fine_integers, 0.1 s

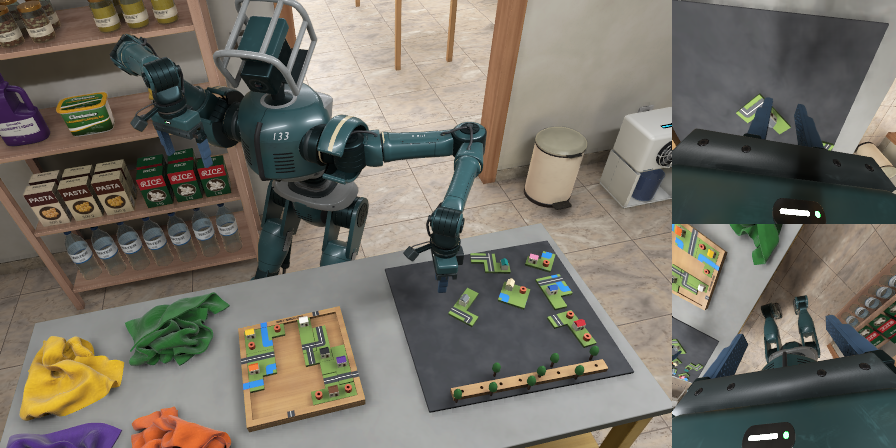R 350 -42 405, 0 0 -100, 0 -100 0, 110. L 200 557 90, -1 -1 -100, -86 -51 1, 32. Base. Camera 1008 798 1090, -60 -40 -69, -49 87 -8
34970,-4176,40526,-31403,2,9,11000,20001,55662,8982,27194,-15590,-33,3209,0,0,0

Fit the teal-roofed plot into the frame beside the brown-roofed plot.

34968,-4183,40532,-31405,2,-2,11000,15581,58544,8982,26918,-16063,-35,3209,-3,-1,0
